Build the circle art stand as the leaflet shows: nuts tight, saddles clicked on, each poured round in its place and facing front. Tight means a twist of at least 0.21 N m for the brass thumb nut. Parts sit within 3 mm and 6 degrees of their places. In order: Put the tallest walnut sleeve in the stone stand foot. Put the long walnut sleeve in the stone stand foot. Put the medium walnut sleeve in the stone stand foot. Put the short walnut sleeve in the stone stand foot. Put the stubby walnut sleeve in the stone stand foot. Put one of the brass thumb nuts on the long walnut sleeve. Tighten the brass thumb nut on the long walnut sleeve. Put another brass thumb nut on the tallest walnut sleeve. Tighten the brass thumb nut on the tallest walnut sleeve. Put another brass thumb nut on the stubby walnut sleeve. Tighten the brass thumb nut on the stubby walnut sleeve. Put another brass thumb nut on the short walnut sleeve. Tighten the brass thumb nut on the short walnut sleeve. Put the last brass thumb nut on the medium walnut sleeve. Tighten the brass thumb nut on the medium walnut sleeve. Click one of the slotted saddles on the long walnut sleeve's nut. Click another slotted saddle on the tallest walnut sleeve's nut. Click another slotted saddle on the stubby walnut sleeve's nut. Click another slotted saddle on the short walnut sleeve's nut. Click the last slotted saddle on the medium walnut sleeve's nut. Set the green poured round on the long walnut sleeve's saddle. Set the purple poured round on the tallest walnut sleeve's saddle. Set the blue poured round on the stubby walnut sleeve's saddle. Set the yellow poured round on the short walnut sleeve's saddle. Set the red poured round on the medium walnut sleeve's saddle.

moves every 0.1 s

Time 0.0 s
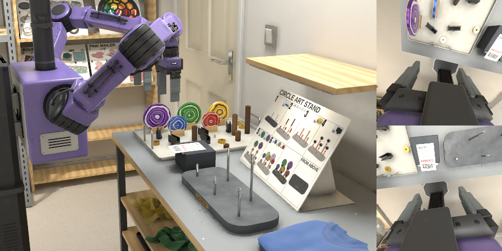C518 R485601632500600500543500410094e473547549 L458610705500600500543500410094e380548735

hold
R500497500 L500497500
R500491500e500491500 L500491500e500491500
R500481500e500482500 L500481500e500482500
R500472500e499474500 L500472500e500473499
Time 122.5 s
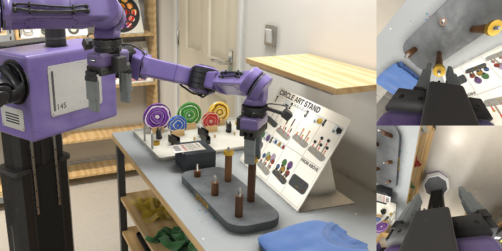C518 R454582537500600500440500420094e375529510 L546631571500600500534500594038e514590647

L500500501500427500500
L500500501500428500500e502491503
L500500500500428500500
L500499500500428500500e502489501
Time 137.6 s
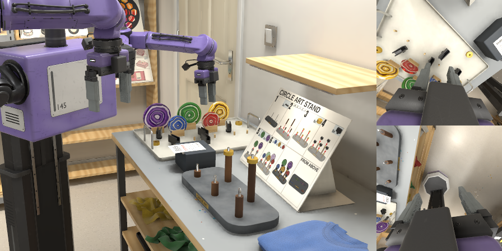C518 R454582537500600500440500420094e375529510 L522627717507600494443499418044e435568734

L531505577500462498500
L536504576500462498500
L541504573501464498500
L545504570501464499500
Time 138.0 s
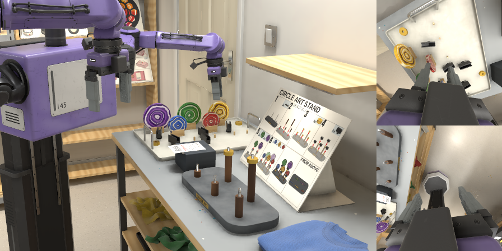C518 R454582537500600500440500420094e375529510 L533629741510599497482499402044e443568735

L548506568501466498500e555506497
L549508566501466498500e559509492
L548512562501469498500e565514487
L545517557502471498500
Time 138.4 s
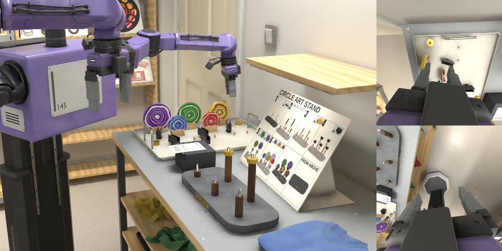C518 R454582537500600500440500420094e374529510 L549632763511599501520499402044e462571733

L536521544502477499500
L525525530502484499500
L514519517502491499500
L506511508
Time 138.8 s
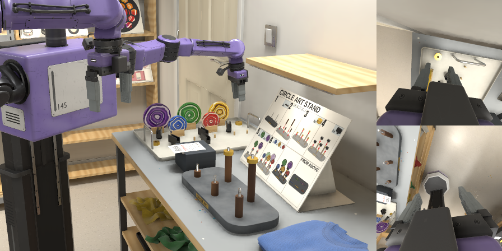C518 R454582537500600500440500420094e375529510 L557639773511599504537499407044e480575726

hold
hold
hold
hold
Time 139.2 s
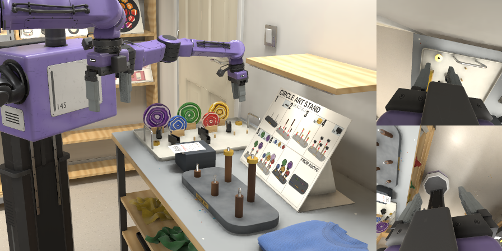C518 R454582537500600500440500420094e375529510 L557639773512599505538500407044e481576725

R500502500 L500501500
R500507500e500508500 L500507500e499507500
R500516500e500517500 L500515500e500516500
R500525500e500525500 L500525500e500525500
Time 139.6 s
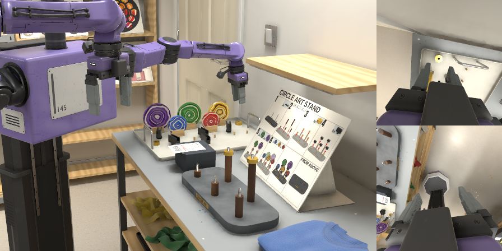C518 R454585537500600500440500420094e375531510 L557643773512599505538500407044e481578725

R500531500e500529499 L500531500e501529500
R500533500e500530498 L500534500e501529500
R500531500e500529499 L500531500e500528500
R500527500e500527500 L500526500e500528500
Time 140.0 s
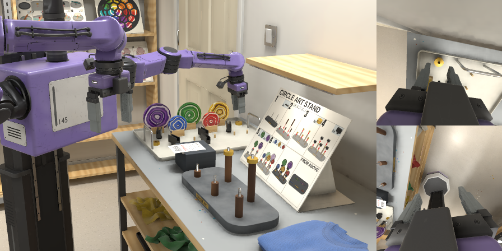C518 R454596537500600500440500420094e375540509 L558653773512599505538500407044e481587725

R499519500e499523502 L500518500e499525501
L500510500
hold
hold
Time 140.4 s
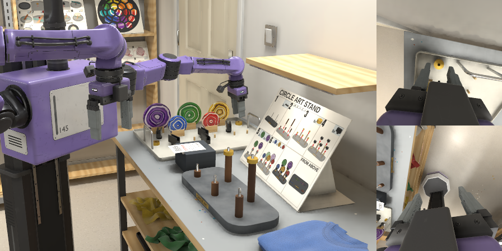C518 R454599538500600500440500420094e374546510 L558657773512599505538500407044e481593725

R500501499
hold
hold
R500500500 L500510500
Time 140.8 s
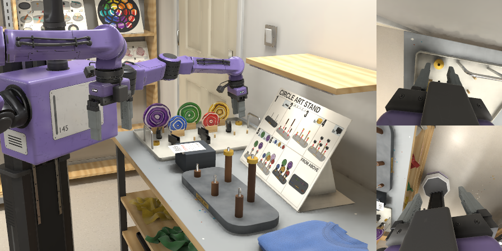C518 R454600537500600500440500420094e375546510 L558657773512599505538500407044e481593725

L500520500
L500527500
L501526500
L501518500
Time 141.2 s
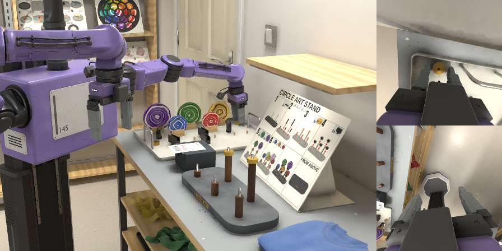C518 R454600537500600500440500420094e375546510 L558664773512599505538500407044e483595724

hold
hold
L499500500500500499492
hold
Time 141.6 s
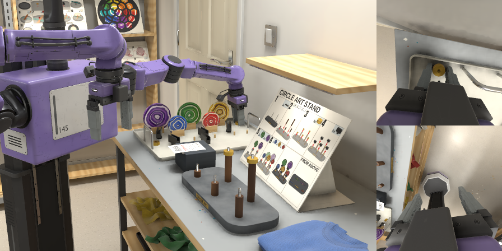C518 R454600537500600500440500420094e375546510 L558667773512599505538500407036e484596723

L499500500500500500492
hold
L500500500500500500492
hold
hold
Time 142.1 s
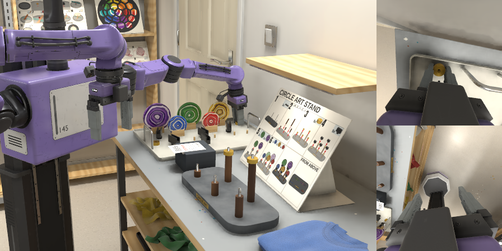C518 R454600537500600500440500420094e375546510 L558667773513599505538500407029e483595724

hold
R500498500 L500498500
R500494500e500494500 L500493500e500493500
R500486500e500486500 L500486500e500486500
R500478500e500478500 L500477499e500478500
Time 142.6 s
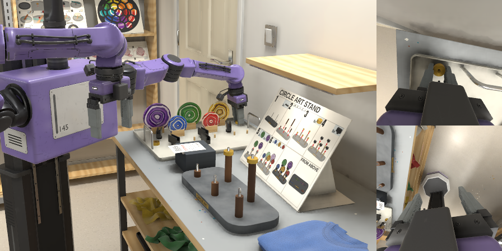C518 R454598537500600500440500420094e375545510 L558665774512599505538500407029e483594724

R499471500e500473501 L500470499e498473501
R499468499e500472501 L500467499e498471502
R499468499e500472501 L499467500e498471501
R500471500e500472501 L499470500e499472501
